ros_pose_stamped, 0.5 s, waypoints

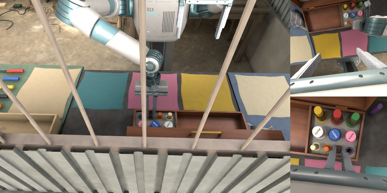R 639 -43 55, 22 -1 -98, -1 -100 1, 17. L 509 120 375, 0 0 -100, 0 -100 0, 128. Base. Camera 1144 -45 784, -64 -3 -77, -3 100 -1
right_pose: {position: {x: 0.6385, y: -0.0434, z: 0.0550}, orientation: {x: 0.994, y: -0.003, z: 0.108, w: 0.003}}
right_gripper: {position: 0.0171}
left_pose: {position: {x: 0.5087, y: 0.1197, z: 0.3749}, orientation: {x: 1.000, y: 0.000, z: -0.001, w: 0.000}}
left_gripper: {position: 0.1280}
base: {forward: 0.0000, left: 0.0000, turn_left: 0.000}

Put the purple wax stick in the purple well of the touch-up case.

right_pose: {position: {x: 0.6386, y: -0.0436, z: 0.0537}, orientation: {x: 0.994, y: -0.003, z: 0.107, w: 0.003}}
right_gripper: {position: 0.0321}
left_pose: {position: {x: 0.5091, y: 0.1196, z: 0.3748}, orientation: {x: 1.000, y: 0.000, z: 0.000, w: 0.000}}
base: {forward: 0.0000, left: -0.0001, turn_left: 0.000}
